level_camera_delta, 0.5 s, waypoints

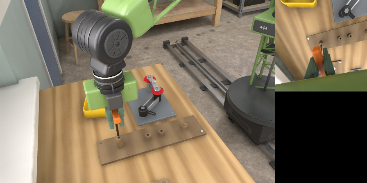R -81 430 427, 0 100 0, 95 0 30, 14. Camera 517, -4 60 80, 100 7 0

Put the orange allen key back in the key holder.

R500510500500500500486
